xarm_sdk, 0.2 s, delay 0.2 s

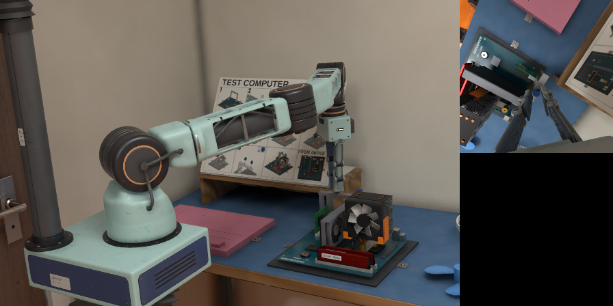R 698 -76 123, 1 0 -100, 69 72 1, 22. Base. Camera -940 -894 726, 79 55 -27, 55 -83 -8
arm.set_servo_cartesian([698.3, -75.6, 123.4, 179.5, 0.5, 136.2])
arm.set_gripper_position(135)
base.move(0.0, 0.0, 0.0)

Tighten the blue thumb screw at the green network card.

arm.set_servo_cartesian([698.3, -75.8, 123.3, 179.5, 0.5, 145.2])
